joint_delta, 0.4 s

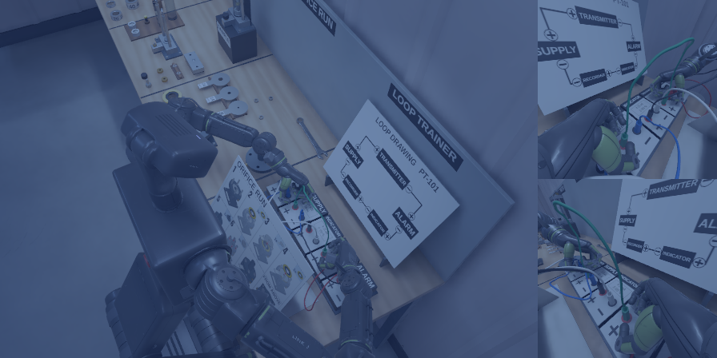R joints 63 63 -96 108 117 -19 -4, 396 -129 59, -30 60 -74, 89 46 1, 21, tips 16 21 106, 17 70 107, 6 44 74, -10 41 64, -22 39 58. L joints 41 50 -64 108 86 -36 20, 400 51 74, -34 -59 -73, -86 51 -2, 19, tips 17 -24 107, 17 -72 108, 7 -44 74, -9 -40 65, -22 -39 58. Torso joints 459. Base. Camera -23 -558 1294, 27 50 -82, 88 -48 -1

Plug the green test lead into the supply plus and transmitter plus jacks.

R535516530496520441513496t501503500i500500500m500500500r500499502l500500502 L537508517489549465485498t500500500i500502499m500500500r499500502l500500501 B500500500
